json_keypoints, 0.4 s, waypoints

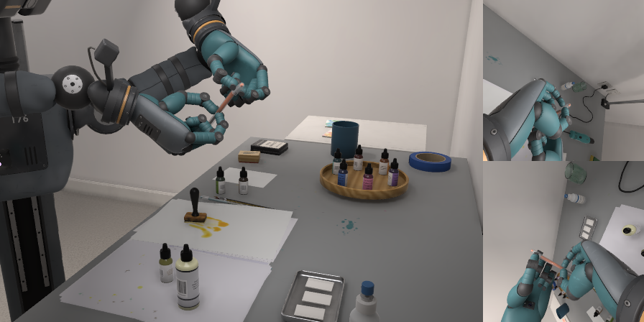R 401 318 297, -20 98 9, 65 20 -74, 0, tips 17 38 105, 19 53 108, 7 44 66, -9 40 59, -20 38 54. L 454 319 334, 77 -49 -41, -26 -83 49, 0, tips 21 -37 106, 19 -55 107, 7 -43 65, -10 -40 58, -21 -38 54. Camera 1082 43 470, -86 39 -33, 41 91 0
{"right": {"points": [424.9, 201.1, 285.9, 395.0, 316.3, 303.9, 407.9, 320.2, 289.2], "thumb": [17.2, 37.9, 105.2], "index": [19.1, 53.0, 107.9], "middle": [6.6, 43.6, 65.8], "ring": [-9.5, 40.1, 59.0], "little": [-20.3, 38.2, 54.2]}, "left": {"points": [361.4, 376.9, 383.6, 451.2, 310.3, 338.8, 456.4, 326.9, 329.0], "thumb": [20.5, -36.9, 106.4], "index": [18.8, -54.9, 107.3], "middle": [6.7, -43.5, 65.1], "ring": [-9.9, -40.5, 58.1], "little": [-20.9, -37.8, 53.8]}}

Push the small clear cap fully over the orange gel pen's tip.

{"right": {"points": [424.6, 201.4, 286.1, 394.5, 316.6, 303.9, 407.5, 320.5, 289.2], "thumb": [20.9, 58.6, 90.4], "index": [24.0, 31.4, 90.0], "middle": [6.5, 43.5, 66.5], "ring": [-9.7, 40.3, 59.6], "little": [-20.2, 37.8, 54.4]}, "left": {"points": [362.7, 377.4, 385.2, 452.6, 310.9, 340.6, 457.9, 327.5, 330.8], "thumb": [21.3, -59.1, 90.7], "index": [23.7, -34.8, 91.9], "middle": [6.7, -43.5, 65.9], "ring": [-10.0, -40.7, 57.6], "little": [-20.3, -37.7, 54.0]}}
